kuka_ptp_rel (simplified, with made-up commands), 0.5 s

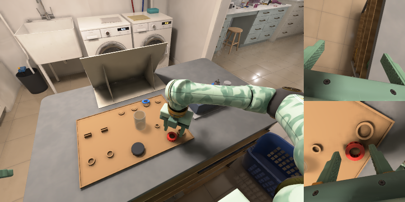R joints 63 56 -68 120 106 -113 149, 410 -250 49, -1 -1 -100, -79 -62 2, 55. L joints 28 66 -26 121 80 -92 67, 476 363 80, 42 0 -91, 0 -100 0, 110. Torso joints 288. Base. Head -25 44. Camera 161 -34 527, 65 -30 -70, -42 -91 0

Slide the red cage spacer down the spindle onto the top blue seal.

R: PTP_REL {A1 -1.98, A2 -0.84, A3 0.65, A4 0.22, A5 -1.73, A6 0.13, A7 0.43}
L: PTP_REL {A1 -0.01, A2 0.00, A3 0.02, A4 -0.05, A5 0.02, A6 0.04, A7 -0.06}
